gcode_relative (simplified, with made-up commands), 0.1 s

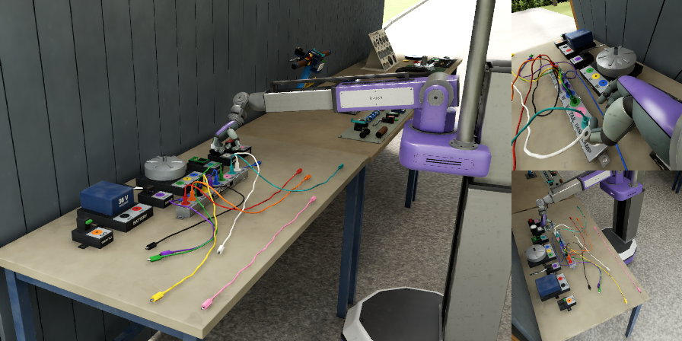R 775 119 102, -43 52 -74, 86 48 -18, 15, tips 17 23 105, 17 69 105, 6 36 87, -9 32 79, -18 32 70. Base. Camera 108 1967 805, 27 -89 -37, -96 -29 1

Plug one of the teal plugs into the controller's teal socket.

G91 G1 X-0.8 Y4.9 Z13.9 A-2.1 B0.8 C-0.1 S11.8
